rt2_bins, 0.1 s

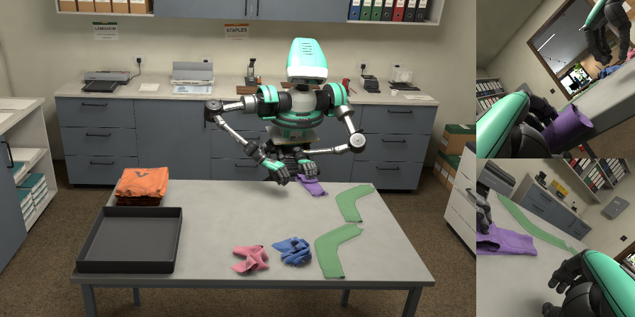R 487 -243 55, 26 28 -93, 62 69 38, 21, tips 15 29 124, 21 65 125, 4 65 125, -13 65 122, -28 68 110. L 400 -75 5, 77 -6 -64, -63 5 -77, 42, tips 15 -19 124, 21 -76 125, 4 -75 125, -12 -75 122, -27 -77 109. Base. Camera 2092 -903 1012, -87 23 -44, 25 97 3

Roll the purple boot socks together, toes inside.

0 128 128 128 128 128 128 200 128 128 128 128 128 128 128 128 128 128 128 128 128 128 128 129 128 128 127 117 128 162 128 127 128 128 128 128 128 128 128 128 129 128 128 129 128 128 128 128
